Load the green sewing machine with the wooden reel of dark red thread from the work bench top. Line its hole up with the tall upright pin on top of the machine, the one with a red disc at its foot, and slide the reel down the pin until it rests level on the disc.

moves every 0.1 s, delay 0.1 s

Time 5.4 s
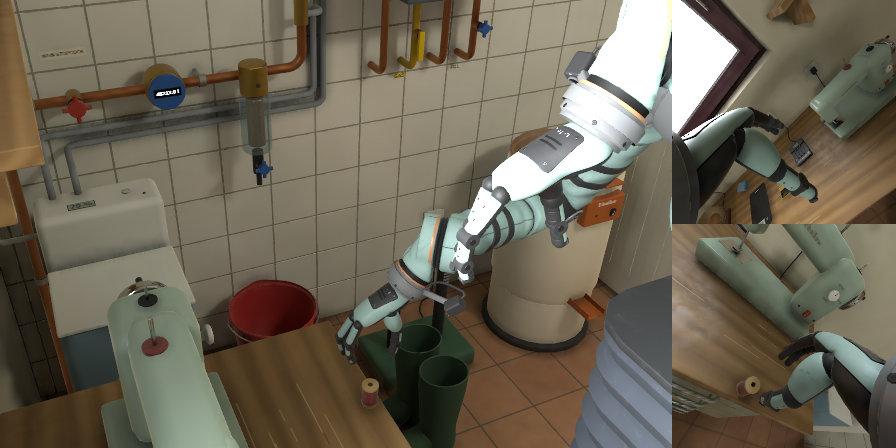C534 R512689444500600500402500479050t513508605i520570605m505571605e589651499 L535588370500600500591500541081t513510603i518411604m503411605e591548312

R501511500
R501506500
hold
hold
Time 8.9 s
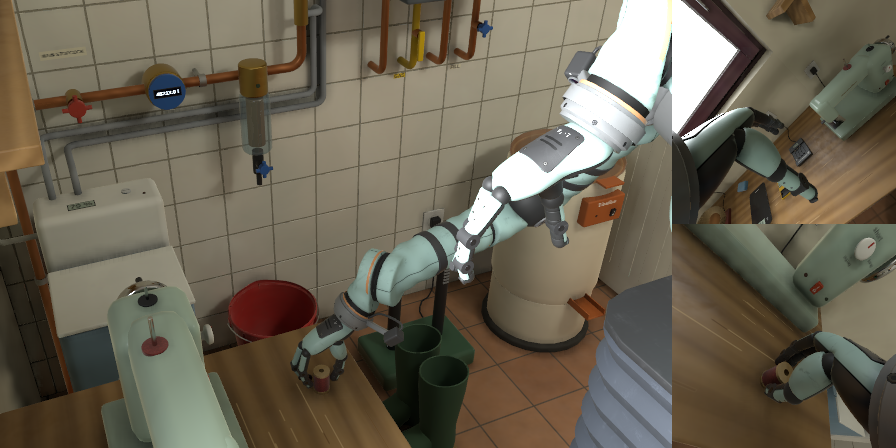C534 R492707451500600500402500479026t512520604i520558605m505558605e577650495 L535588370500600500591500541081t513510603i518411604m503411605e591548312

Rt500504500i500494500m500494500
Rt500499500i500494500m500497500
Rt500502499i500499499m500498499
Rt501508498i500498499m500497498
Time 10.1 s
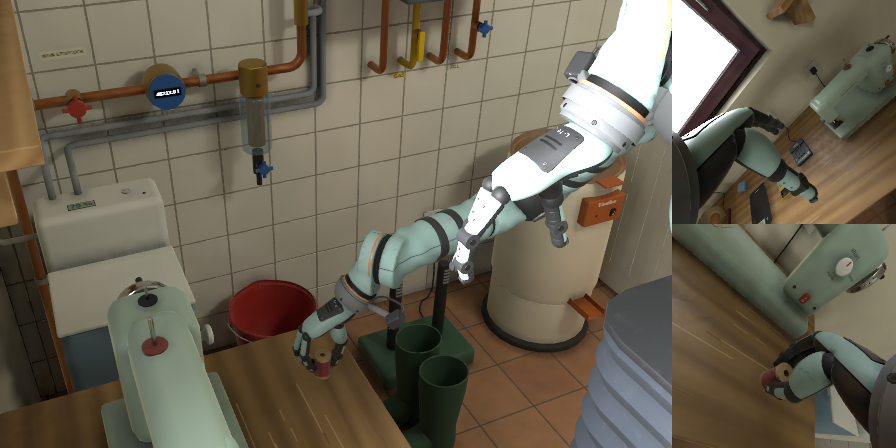C534 R492697451500600500402500479019t513522604i520554605m506553605e577648498 L535588370500600500591500541081t513510603i518411604m503411605e591548312

R498453497t501512497m499495498e487490508
R497451495t501513497i499494498m499494498
R495450493
R491450490
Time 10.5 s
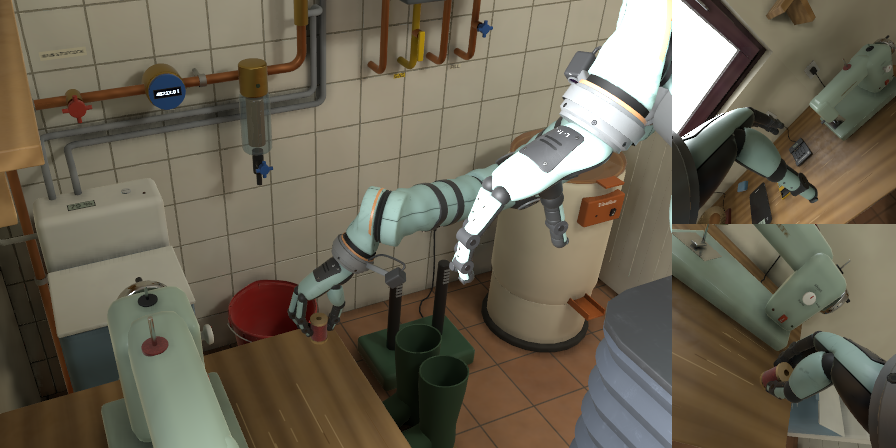C534 R491677450499600500402499479018t513523604i520554605m505554605e572645501 L535588370500600500591500541081t513510603i518411604m503411605e591549312

R488452487
R485455484t500510497i500495499
R482457480t500508498i500496499m500495498
R478460478
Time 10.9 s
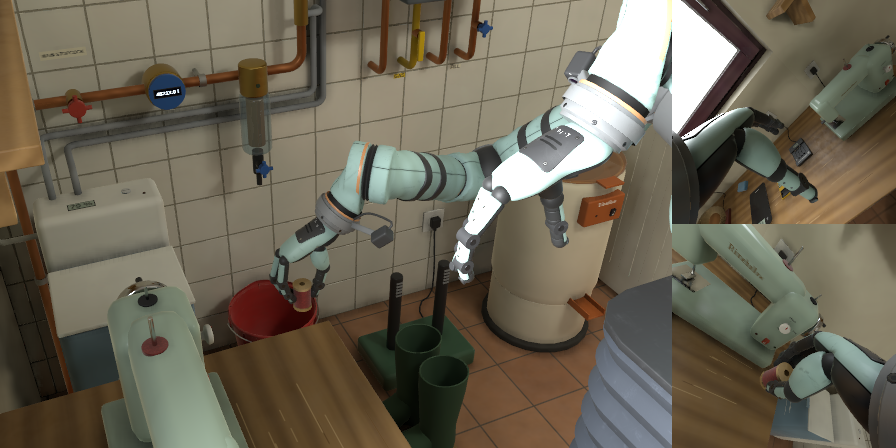C534 R485657444500600500402500479018t513523604i520554605m505554605e560639497 L535588370500600500591500541081t513510603i518411604m503411605e591549312

R476463476
R475465474
R474466472
R472468471t500510498i499496499
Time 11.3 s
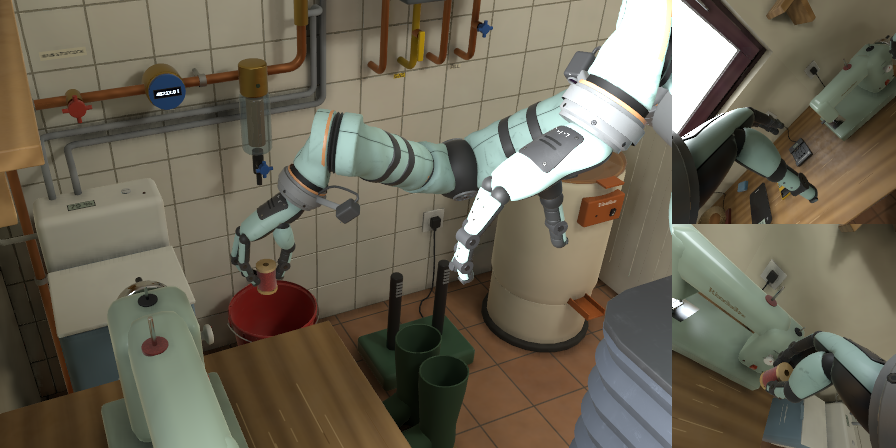C534 R473642433500600500402500479018t513523604i520553605m505554605e545632486 L535588370500600500591500541081t513510603i518411604m503411605e591548312

R471471471t500511497i499495499m500494498
R471474471t500512497
R471478471
R472483471i499495498
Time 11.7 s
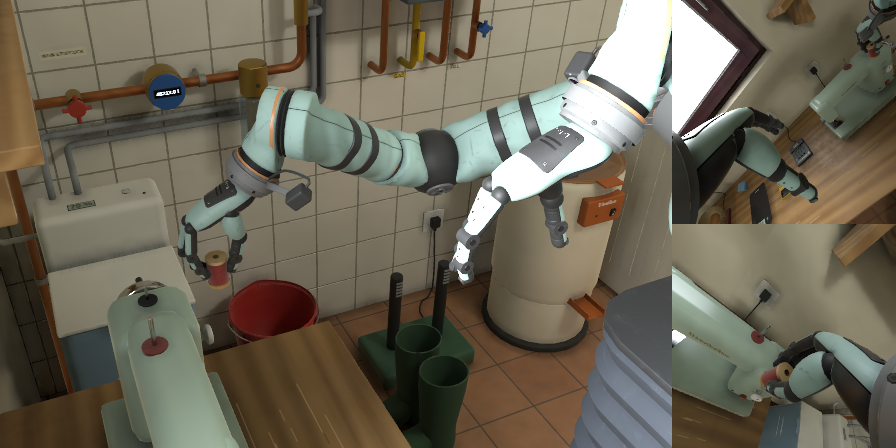C534 R460630420501600500402501479018t513523604i520553605m505554606e533620471 L535588370500600500591500541081t513510603i518411604m503411605e591548312

R474490473m500493497
R477495476
R482499480 L502498500
R486502486
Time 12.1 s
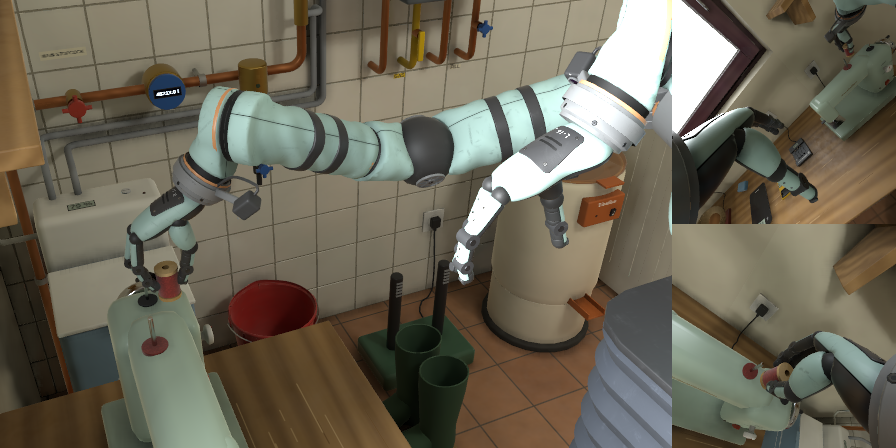C534 R448627409501600500402501479017t513523604i520553605m505554605e527609457 L535588370500600500591500541081t513510603i518411604m503411605e591548312

R491503491
R495502494
R498501496t500510497i499496499m500494498
Rt500508498i499497500m501495499
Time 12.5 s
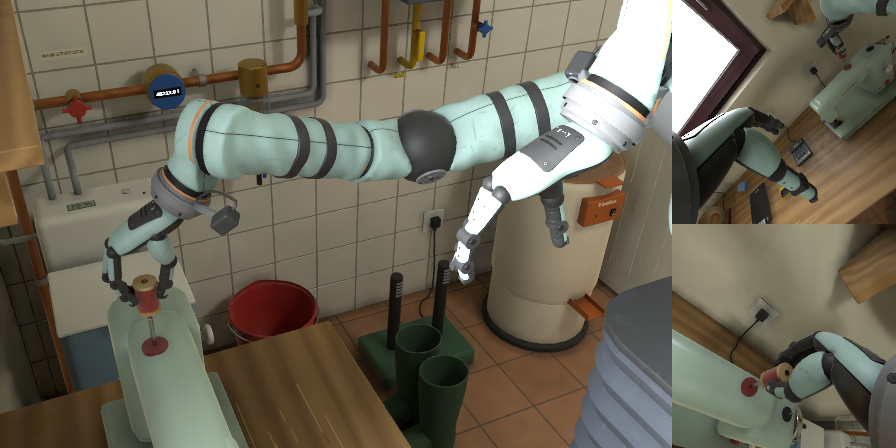C534 R444628405500600500402500479017t513523604i520553605m505554605e526604451 L535588370500600500591500541081t513510603i518411604m503411605e591548312

R501499500
Rm500495498
Ri499496499
hold
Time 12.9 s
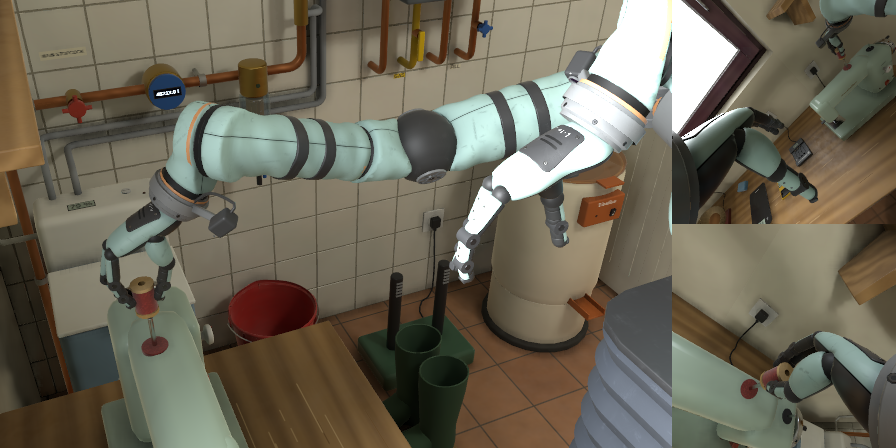C534 R444628404500600500402500479018t513523604i520553606m505554606e526603450 L535588370500600500591500541081t513510603i518411604m503411605e591548312

hold
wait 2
R503499500
hold
hold
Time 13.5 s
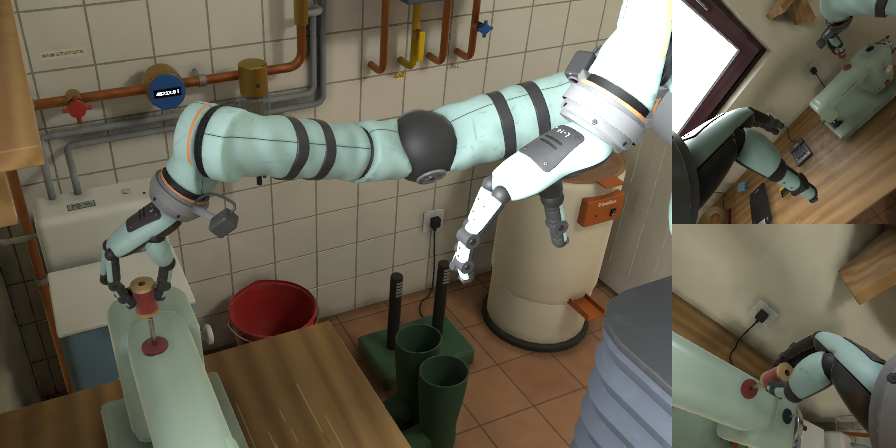C534 R444628404500600500402500479018t513523604i520553606m505554606e526604450 L535588370500600500591500541081t513510603i518411604m503411605e591548312

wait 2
R503501501
R504503501
R503503500
R502503500
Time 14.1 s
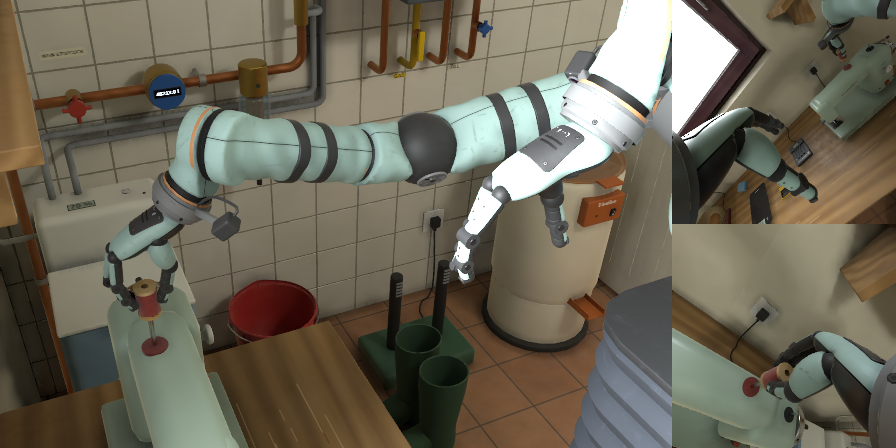C534 R444630405500600500402500479018t513523604i520553606m505554606e526605451 L535588370500600500591500541081t513510603i518411604m503411605e591548312

R502504500
R502504499
R502505499t499510498m500495498
R502507500t500511497m500494498
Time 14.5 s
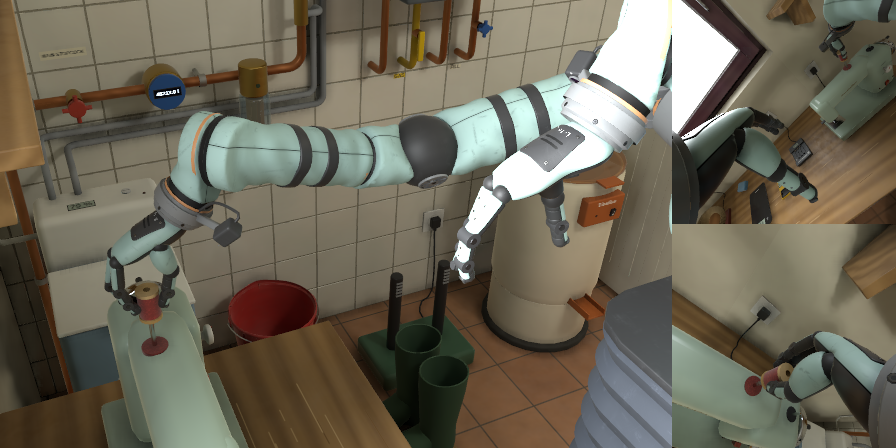C534 R444631405500600500402500479017t512523604i520552605m505554605e526606451 L536587370500600500591500541081t513510603i518411604m503411605e591548312

R501506500t500510498
R501504500t500508498
R502503500t499507498i500499499
R503503500
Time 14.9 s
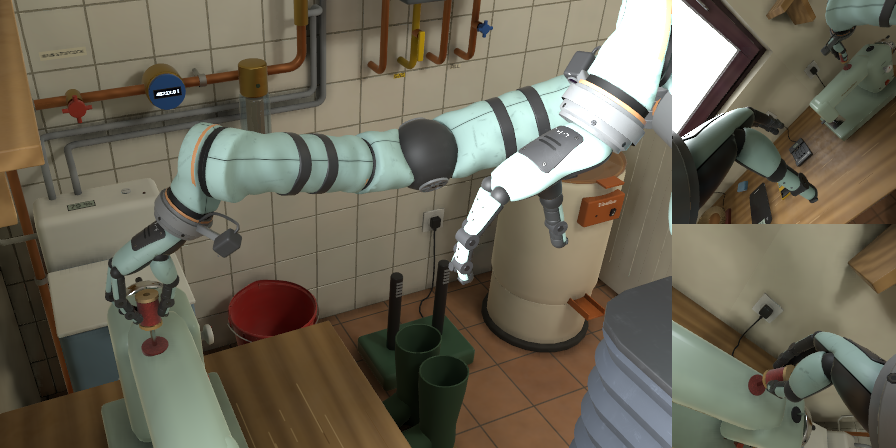C534 R444635404500600500402500479016t512524604i519551605m505555606e527607451 L535588370500600500591500541081t513510603i518411604m503411605e591548312

R503504501
R502505501i500499500
R502505501t499508498i500498500
R502505501t500510497i500497499m500492496
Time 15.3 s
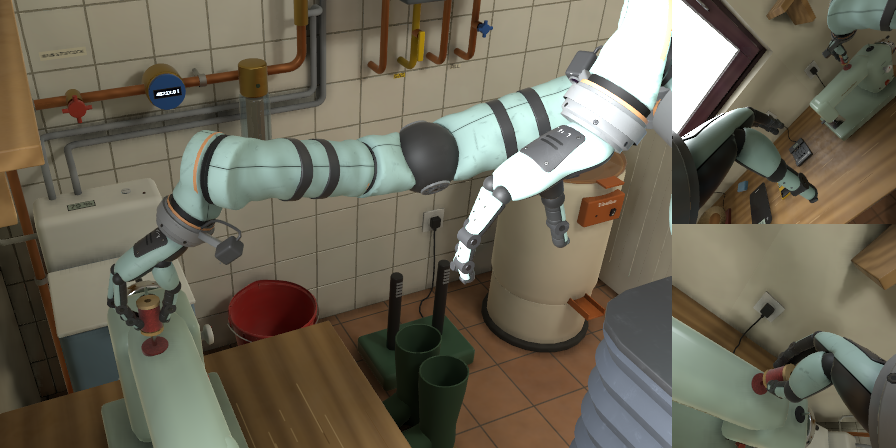C534 R444637404500600500402500479017t512524604i520552605m505555606e527608451 L535587370500600500591500541081t513510603i518411604m503411605e591548312

R502505501i499497499m500491497
R502505501
R502504501
R502504501
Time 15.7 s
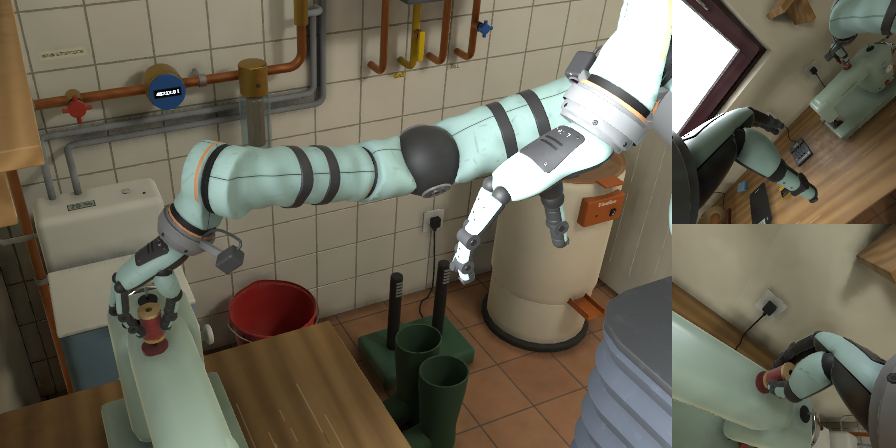C534 R444640404500600500402500479016t513524604i520551605m506555606e527609451 L535588370500600500591500541081t513510603i518411604m503411605e591548312

R502504501
R501502501
R501500501
hold
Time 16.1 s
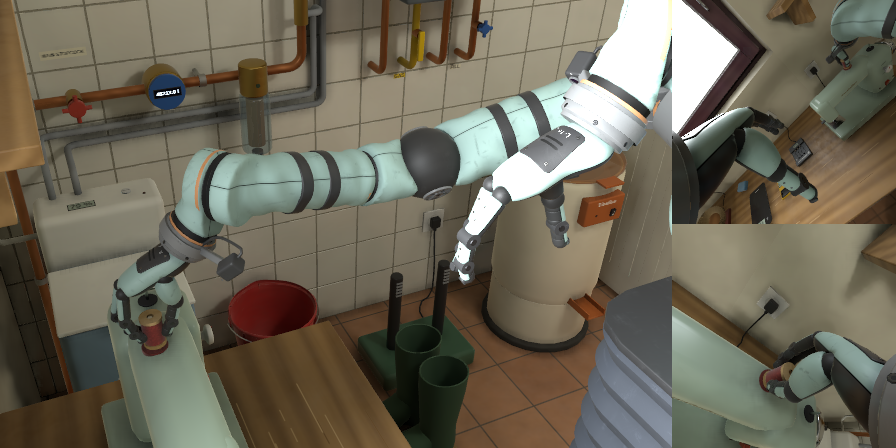C534 R444642404500600500402500479016t513524604i520551605m506554606e528610451 L535588370500600500591500541081t513510603i518411604m503411605e591548312

hold
R502499501
R502501501
R502502501
R502501501
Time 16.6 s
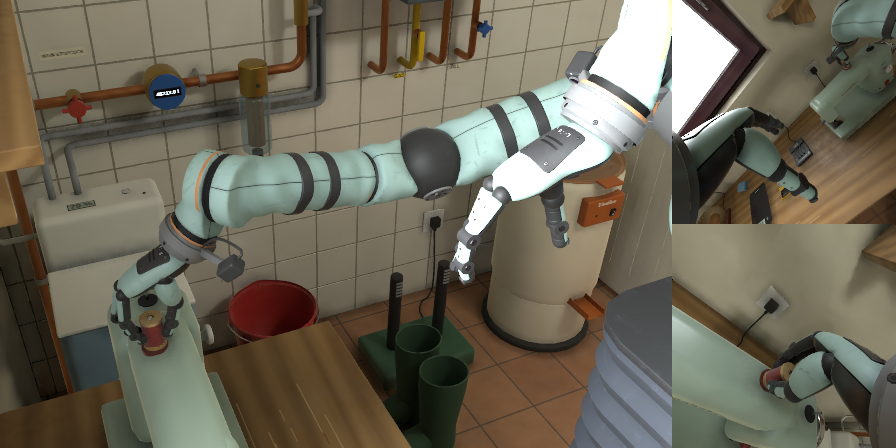C534 R444642404500600500402500479016t513524604i520551605m506554606e528610451 L535588370500600500591500541081t513510603i518411604m503411605e591548312

R502501501
hold
hold
Rt499508498i500498500m499493497
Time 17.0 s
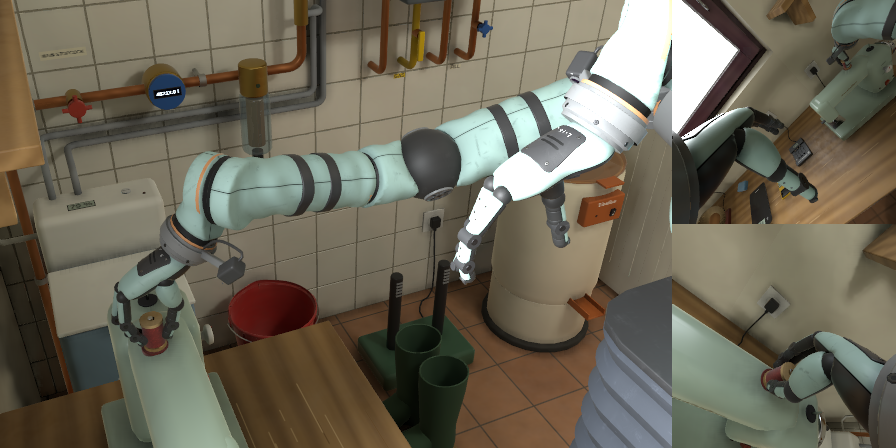C534 R444643404500600500402500479016t513524604i520551605m506554606e528610451 L536587370500600500591500541081t513510603i518411604m503411605e591548312

R502499501t499503499i500499500m500497499
Rt500499500i500501500m500501500
R501499501t500499500i500501500
R502498501t500498500i500502500m500502500
R502496501t500498500i500503500m500502500
R502494500t500495500i500507500m500506500
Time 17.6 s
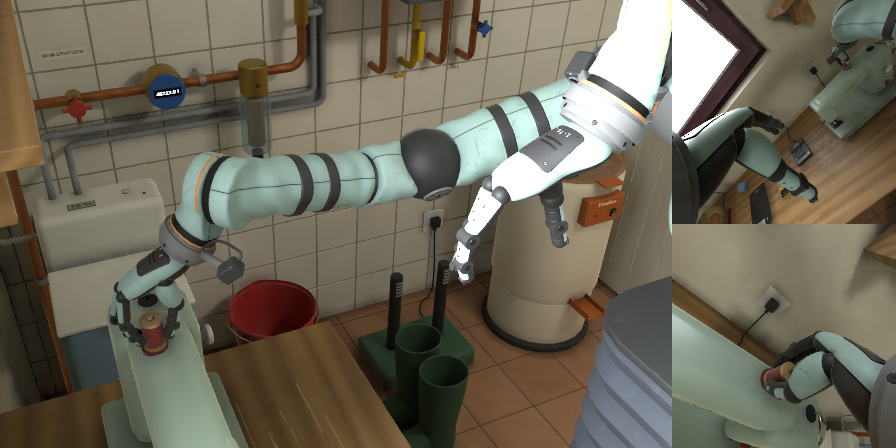C534 R444643405500600500402500479020t513522604i520553605m506556606e528610451 L535588370500600500591500541081t513510603i518411604m503411605e591548312

R502492500t500490500i500512500m500511499
R502488500t500485500i500516500m500514499
R502483499t500482500i500517500m500516499
R504475499t500481500i500515500m500517500
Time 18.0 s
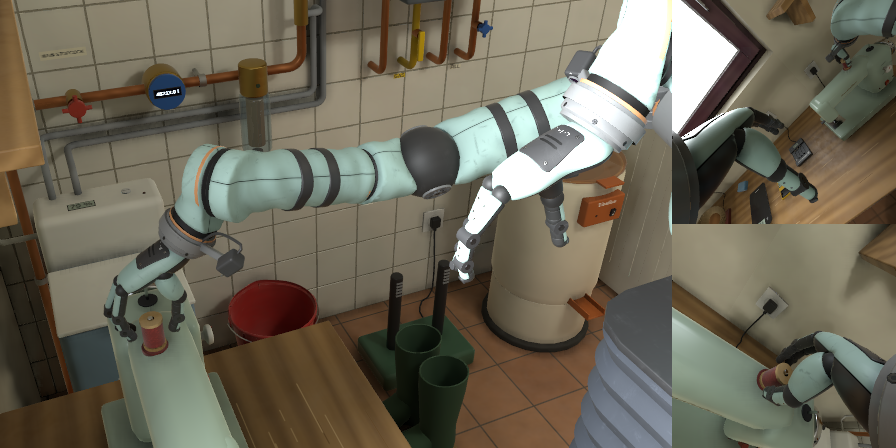C534 R444640405500600500402500479041t513512604i520566605m506567605e527610452 L535588370500600500591500541081t513510603i518411604m503411605e591548312

R508469501t500484499i500514500m499517500
R515468503t500489499i500510500m499512500
R521469504
R528472506i500504499m500502500
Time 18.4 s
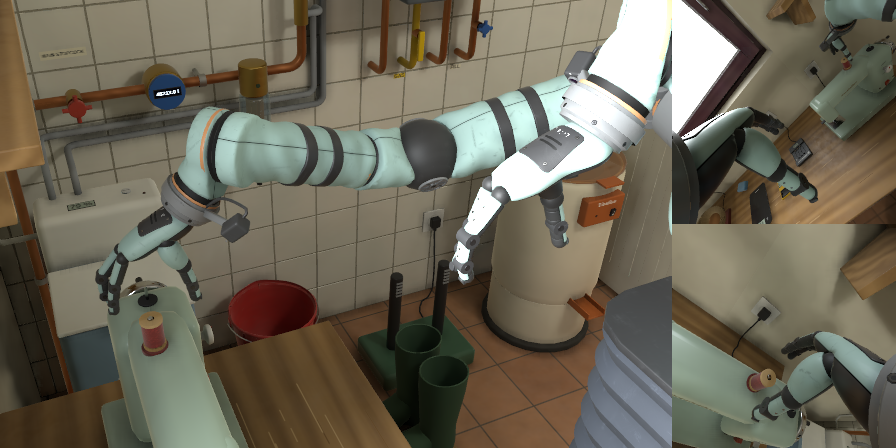C534 R447628405499600500402499479080t513492604i520585605m505588605e527608453 L535588370500600500591500541081t513510603i518411604m503411605e591548312

R534477506
R537484507
R537489507e506514512
R532493506
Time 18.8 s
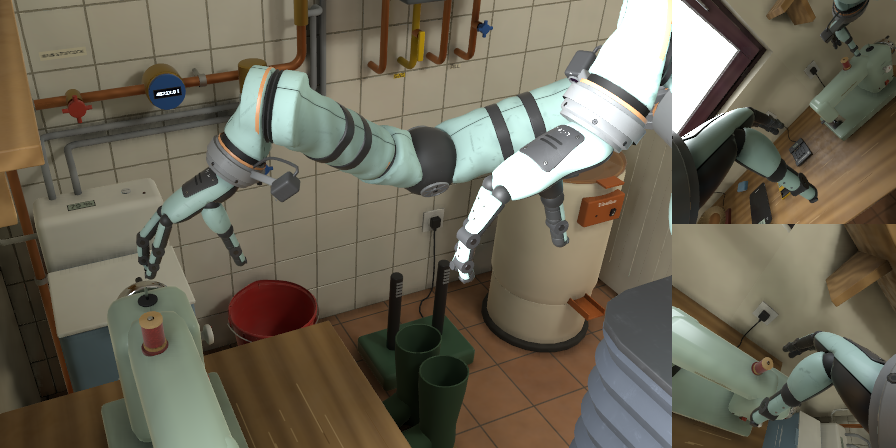C534 R461619408499600500402499479080t513490603i520589604m505590605e529614458 L535588370500600500591500541081t513510603i518411604m503411605e591548312

R525496505
R517498502
R511498501
R507498500
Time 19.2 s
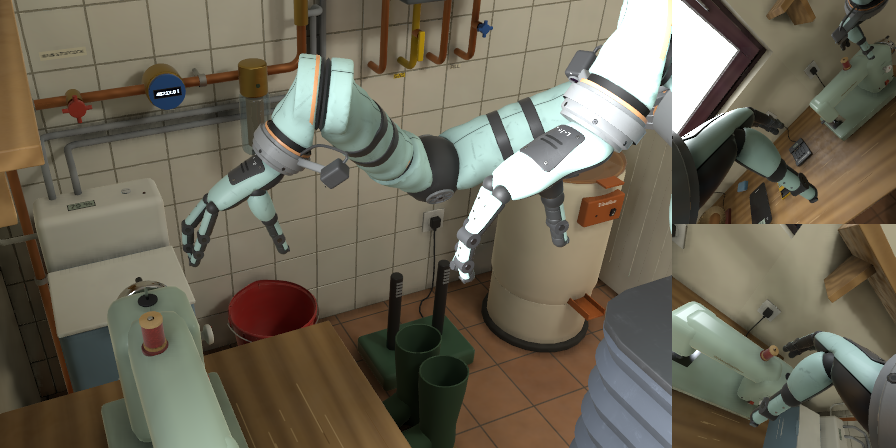C534 R471617410499600500402499479080t513490603i520589604m505590605e531618462 L535587370500600500591500541081t513510603i518411604m503411605e591548312

hold
hold
hold
hold
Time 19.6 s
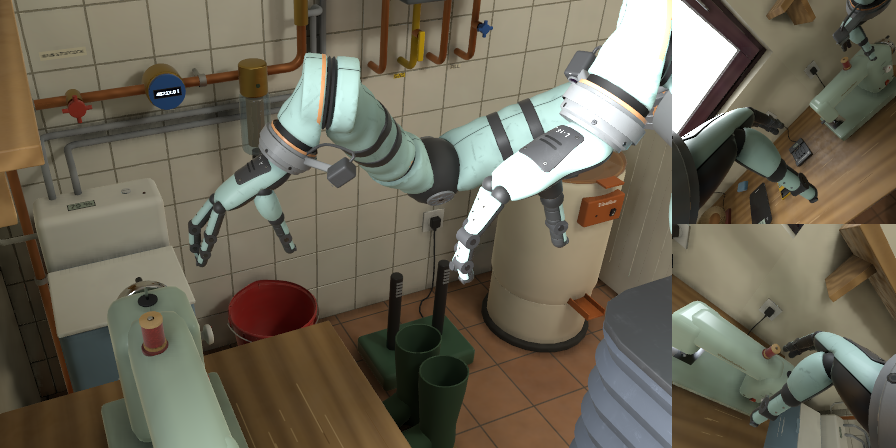C534 R473617410500600500402500479080t513490603i520589604m505590605e531619462 L535588370500600500591500541081t513510603i518411604m503411605e591548312

hold
hold
hold
hold
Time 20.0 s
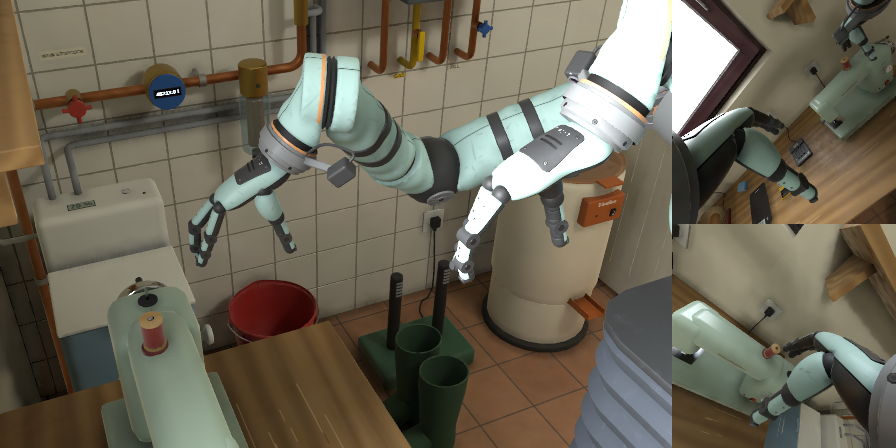C534 R473617411500600500402500479080t513490603i520589604m505590605e531619462 L535588370500600500591500541081t513510603i518411604m503411605e591548312

hold
hold
hold
hold
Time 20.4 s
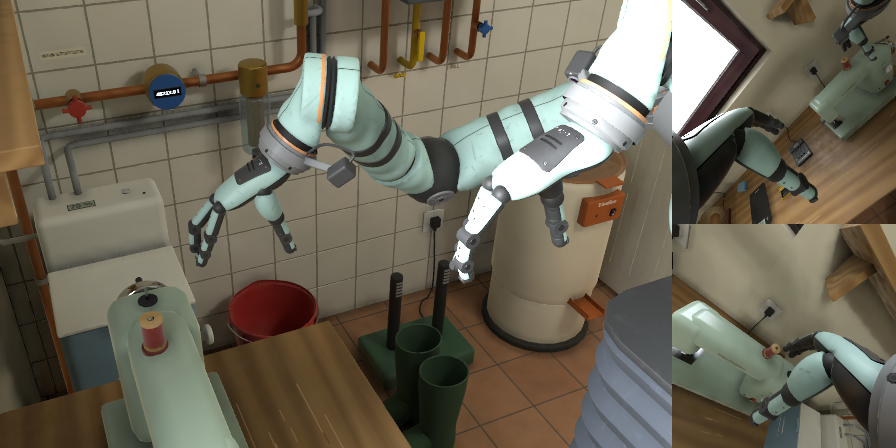C534 R473617411500600500402500479080t513490603i520589604m505590605e531619462 L535588370500600500591500541081t513510603i518411604m503411605e591548312

done
